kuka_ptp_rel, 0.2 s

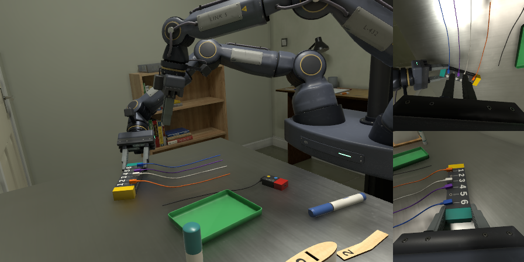R joints 25 67 5 50 36 62 68, 675 -249 18, 31 75 -58, 92 -38 0, 50. L joints -37 67 4 46 -25 67 35, 588 -166 163, 24 -10 -97, 19 98 -6, 15. Torso joints 538. Camera 810 555 329, -38 -89 -27, -91 41 -9

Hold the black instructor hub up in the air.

R: PTP_REL {A1 -0.24, A2 -0.19, A3 -0.25, A4 0.18, A5 -0.20, A6 -0.10, A7 0.38}
R: GRIP(39.7)
